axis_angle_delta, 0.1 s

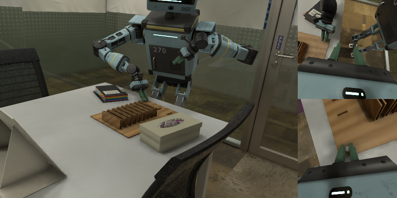R 464 11 24, 35 60 -72, 87 -50 0, 15. L 349 155 261, -23 -67 -71, -94 33 -1, 39. Base. Camera 1857 594 576, -87 -35 -34, -40 92 7

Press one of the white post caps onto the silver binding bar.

right position: -0.1 -0.2 0.8; gripper: 0.0
